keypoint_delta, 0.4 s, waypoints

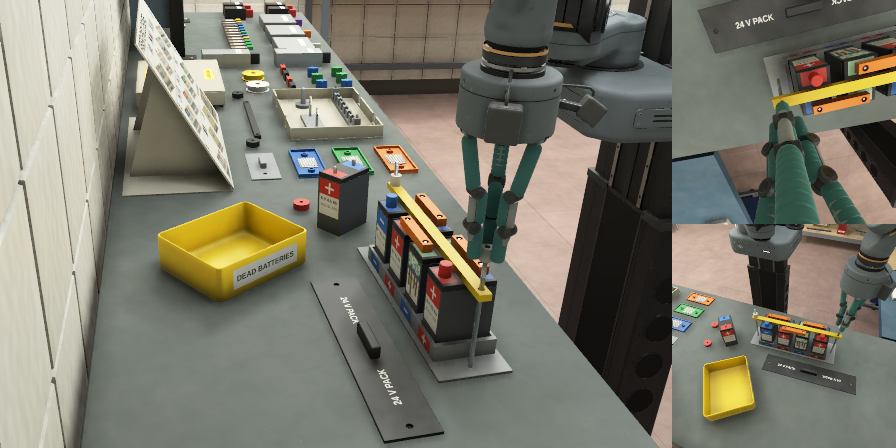R 183 393 748, 0 100 0, -71 0 70, 14. Camera 561, 2 45 90, 100 -4 0

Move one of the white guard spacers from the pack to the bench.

R500494500496500504504500496
